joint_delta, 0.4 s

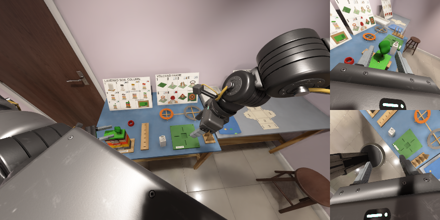R joints 108 9 -86 122 -68 12 -66, 372 35 482, -3 33 -94, 100 8 0, 74. L joints -30 86 -68 105 69 30 -121, 252 470 263, 79 -55 -26, -57 -82 1, 58. Torso joints 929. Base. Head 28 50. Camera 118 36 841, 57 30 -77, 47 -88 0

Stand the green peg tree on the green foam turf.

R500500500500500500501500 L492511511346600543689500 B500500500
